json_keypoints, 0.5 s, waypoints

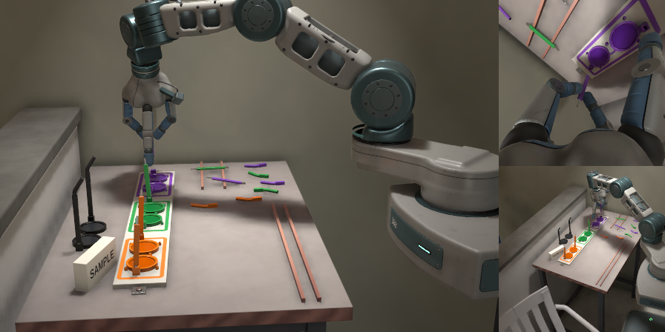R 546 -506 113, -6 -35 -94, 99 -16 -1, 6, tips 0 -11 157, 117 0 144, 0 14 157, -120 0 142. Base. Camera 658 936 494, -22 -93 -31, -97 23 0
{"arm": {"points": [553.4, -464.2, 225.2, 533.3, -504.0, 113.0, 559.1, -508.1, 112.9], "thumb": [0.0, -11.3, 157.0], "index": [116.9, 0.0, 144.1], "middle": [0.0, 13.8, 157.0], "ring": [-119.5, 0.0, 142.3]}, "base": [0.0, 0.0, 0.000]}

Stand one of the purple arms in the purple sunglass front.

{"arm": {"points": [553.0, -462.0, 206.9, 535.5, -504.1, 95.5, 555.2, -507.3, 95.3], "thumb": [0.0, -9.6, 156.1], "index": [116.8, 0.0, 144.2], "middle": [0.0, 11.2, 155.7], "ring": [-120.2, 0.0, 141.9]}}
